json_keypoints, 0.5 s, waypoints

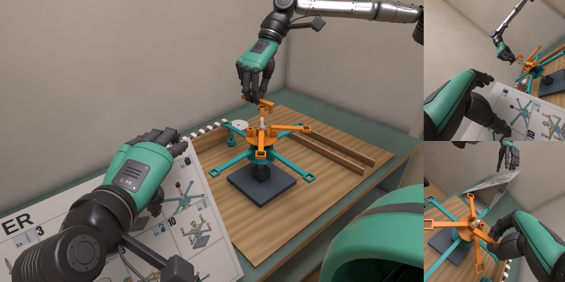R 540 -71 248, 1 6 -100, -18 98 6, 6, tips 15 37 124, 23 58 125, 7 58 126, -10 43 56, -22 41 51. L 405 250 266, 54 -39 -74, -34 70 -62, 96, tips 15 12 123, 21 -106 124, 4 -106 125, -13 -107 122, -28 -104 102. Base. Camera 75 360 565, 70 -43 -57, -57 -82 -9
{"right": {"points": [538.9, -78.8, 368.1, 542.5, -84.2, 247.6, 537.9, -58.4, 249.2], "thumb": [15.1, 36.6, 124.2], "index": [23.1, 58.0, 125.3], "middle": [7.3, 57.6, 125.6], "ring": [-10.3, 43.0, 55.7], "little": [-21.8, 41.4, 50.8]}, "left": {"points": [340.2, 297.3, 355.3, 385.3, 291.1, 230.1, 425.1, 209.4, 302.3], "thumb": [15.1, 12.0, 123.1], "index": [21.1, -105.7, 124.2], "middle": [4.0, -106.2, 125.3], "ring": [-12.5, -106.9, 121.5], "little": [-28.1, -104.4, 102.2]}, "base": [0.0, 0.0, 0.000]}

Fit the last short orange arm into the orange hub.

{"right": {"points": [537.2, 3.9, 360.9, 543.0, 2.8, 240.6, 529.1, 17.1, 241.5], "thumb": [18.1, 62.0, 112.9], "index": [21.0, 45.5, 120.4], "middle": [5.7, 44.4, 119.3], "ring": [-10.6, 43.3, 55.5], "little": [-21.2, 40.9, 51.6]}, "left": {"points": [340.2, 297.6, 355.4, 385.4, 291.2, 230.1, 425.1, 209.6, 302.4]}, "base": [-0.1, 0.0, 0.000]}
